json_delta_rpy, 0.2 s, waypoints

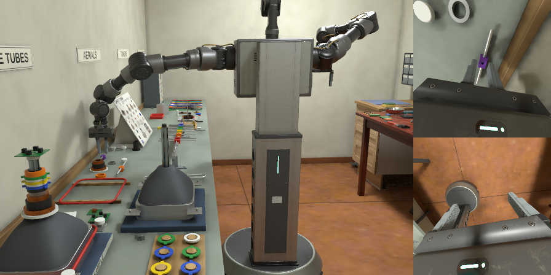R 398 -357 313, 0 -1 -100, 11 -99 1, 110. L -14 835 42, -1 0 -100, -1 100 0, 25. Base. Camera -1772 338 516, 97 -1 -23, -1 -100 -2

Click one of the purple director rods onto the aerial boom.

{"right": {"position": {"x": 0.0, "y": -0.3, "z": -0.1}}, "left": {"position": {"x": -0.4, "y": 3.2, "z": -13.3}, "rotation": {"roll": 0.7, "pitch": 0.1, "yaw": 0.3}}, "base": {"forward": 0.1, "left": 0.0, "turn_left": 0.0}}
